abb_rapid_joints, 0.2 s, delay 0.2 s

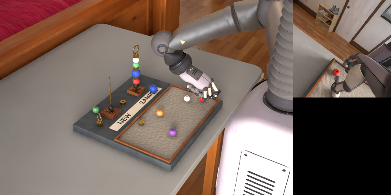R joints 117 66 40 97 100 104 29, 351 -392 44, 0 -29 -96, -100 0 0, 23, tips 14 15 91, 13 65 92, 5 37 62, -9 34 55. Torso joints 624. Base. Camera -45 527 713, 44 -70 -57, -84 -54 1
MoveAbsJ [116.8,66.4,39.6,96.7,99.9,104.0,29.0], vmax, fine, tool0;
g_MoveTo 23.3;
Set_thumb [13.9,14.8,90.6];
Set_index [13.3,64.6,92.0];
Set_middle [4.8,36.7,62.4];
Set_ring [-8.6,33.9,55.4];
Set_torso [624.5];
Set_base [0.0,0.0,0.0];

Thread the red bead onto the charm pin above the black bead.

MoveAbsJ [114.7,65.9,39.0,95.2,99.4,101.6,28.1], vmax, fine, tool0;
g_MoveTo 14.7;
Set_thumb [13.9,19.3,90.6];
Set_index [14.2,56.3,92.0];
Set_middle [4.7,36.7,62.5];
Set_ring [-8.6,33.9,54.8];
